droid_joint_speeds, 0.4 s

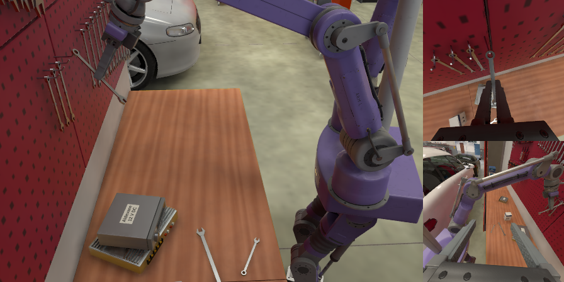R joints 9 -10 63 62 106 76, 292 -17 625, -18 88 -44, 98 20 1, 80. L joints 20 23 64 10 56 164, 623 367 486, 52 6 -85, 11 -99 0, 8. Torso joints 330. Camera 183 1024 833, 21 -78 -58, -97 -26 0

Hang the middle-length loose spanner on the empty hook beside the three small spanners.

[0.00, 0.00, 0.00, 0.00, 0.00, 0.00, 0.00, 0.00, -0.04, 0.12, 0.04, -0.09, -0.03, 0.99, 0.000]
